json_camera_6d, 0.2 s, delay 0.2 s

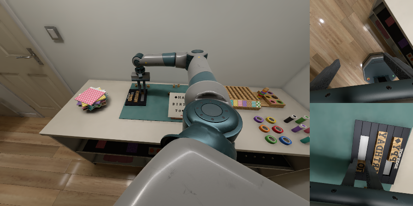R -100 -91 839, 0 70 72, -100 -1 1, 23. L -556 198 261, 0 70 72, 57 -59 57, 128. Base. Head -55 46. Camera 589, 0 -70 -72
{"right": {"position": [-0.100, -0.091, 0.839], "rotation": [-0.018, 0.718, -0.696, -1.000, -0.012, 0.013], "gripper": 0.023}, "left": {"position": [-0.556, 0.198, 0.261], "rotation": [-0.821, -0.411, 0.397, 0.572, -0.588, 0.572], "gripper": 0.128}, "base": [0.000, 0.000, 0.000], "head": [-0.961, 0.799]}

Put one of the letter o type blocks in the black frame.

{"right": {"position": [-0.100, -0.083, 0.852], "rotation": [-0.018, 0.718, -0.695, -1.000, -0.011, 0.014], "gripper": 0.017}, "left": {"position": [-0.556, 0.198, 0.261], "rotation": [-0.821, -0.411, 0.397, 0.572, -0.589, 0.572], "gripper": 0.128}, "base": [0.000, 0.000, 0.000], "head": [-0.961, 0.799]}
